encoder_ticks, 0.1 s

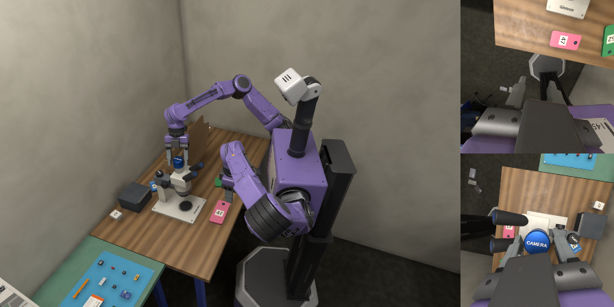R joints 133 24 55 85 -10 -81 -29, 530 -48 307, -2 35 -94, 100 6 0, 62. L joints 154 41 63 135 -18 -89 86, 290 101 287, 1 0 -100, -28 -96 0, 45. Torso joints 741. Base. Camera 262 822 1084, 4 -77 -63, -100 -6 2
3561,2321,2669,3012,1929,1122,1720,62,3795,2509,2759,3583,1847,1033,3028,45,741,0,0,2048

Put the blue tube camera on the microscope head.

3566,2319,2671,3007,1937,1111,1725,62,3794,2509,2759,3584,1847,1033,3028,45,741,0,0,2048
